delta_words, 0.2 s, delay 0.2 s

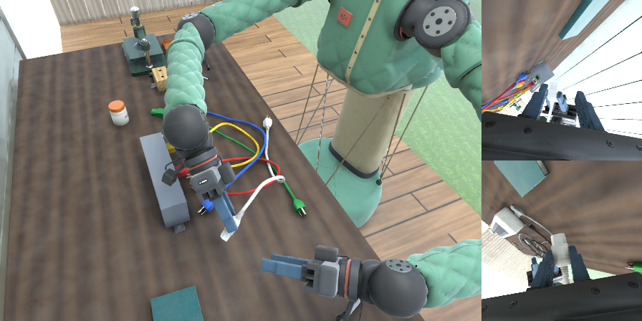R -11 580 358, 43 69 -58, 9 61 79, 25. L 67 586 276, -91 26 32, -40 -75 -53, 46. Camera 712, 1 74 67, 100 -1 0

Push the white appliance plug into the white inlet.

R left 18 down 16 away 49 tipaway 7 ccw 2 tipleft 16 close 10 L right 8 near 10 tipnear 14 cw 9 tipright 5
